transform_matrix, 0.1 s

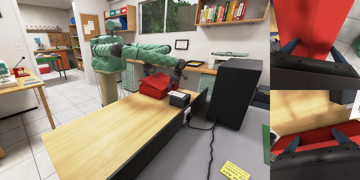R 965 -91 65, -21 0 -98, 0 -100 0, 110. L 730 -73 114, 38 0 -92, -92 -1 -38, 110. Base. Camera 1409 -1026 468, -63 67 -39, 73 68 -2
right matrix: 0.978 0.001 -0.209 0.965 0.001 -1.000 0.001 -0.091 -0.209 -0.001 -0.978 0.065; gripper: 0.110
left matrix: 0.008 -0.925 0.381 0.730 -1.000 -0.008 0.002 -0.073 0.002 -0.381 -0.925 0.114; gripper: 0.110
base: 0.000 0.000 0.000

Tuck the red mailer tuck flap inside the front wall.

right matrix: 0.978 0.002 -0.208 0.963 0.002 -1.000 0.000 -0.090 -0.208 0.000 -0.978 0.062
left matrix: 0.007 -0.926 0.378 0.730 -1.000 -0.007 0.002 -0.073 0.001 -0.378 -0.926 0.113
